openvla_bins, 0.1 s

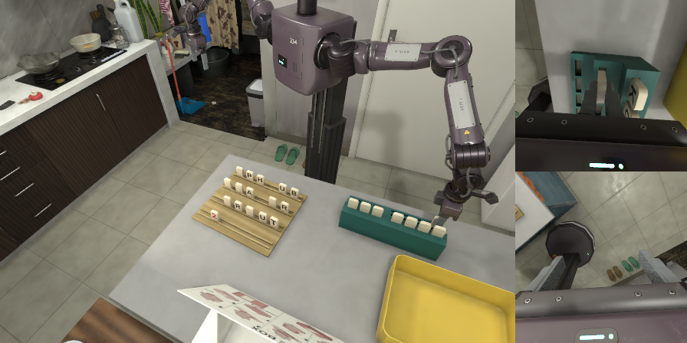R -263 -499 1344, 7 72 69, -55 -55 63, 110. L 606 161 976, 6 72 70, -47 64 -61, 11. Base. Camera 943, -6 -72 -69

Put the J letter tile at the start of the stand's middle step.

128 128 128 128 128 128 255 129 129 129 128 128 128 0 128 128 128
